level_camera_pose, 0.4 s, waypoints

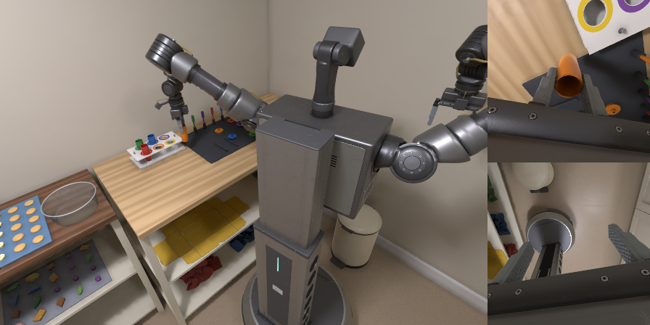R 686 482 810, 0 100 0, 78 0 -63, 110. L -343 605 1143, 1 100 0, -3 0 100, 35. Base. Camera 754, -4 59 81, 100 7 0
R672621453500600500578500437110 L414651536501600500497500600035 B500500500

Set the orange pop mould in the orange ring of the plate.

L381651530500600500497500600029
